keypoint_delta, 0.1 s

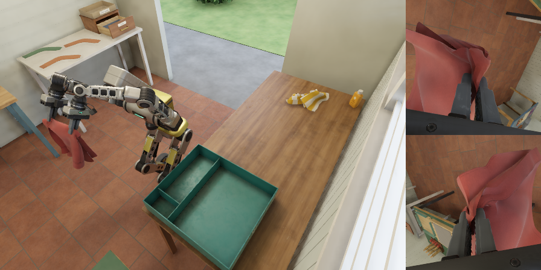R -820 790 860, -37 74 -55, 40 67 63, 7. L -671 790 765, -37 75 -56, -40 -67 -63, 8. Base. Camera 1180, -4 74 67, 100 5 0

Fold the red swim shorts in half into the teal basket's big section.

R500500500502502503499496498 L501499500501503503498497497 B506500547
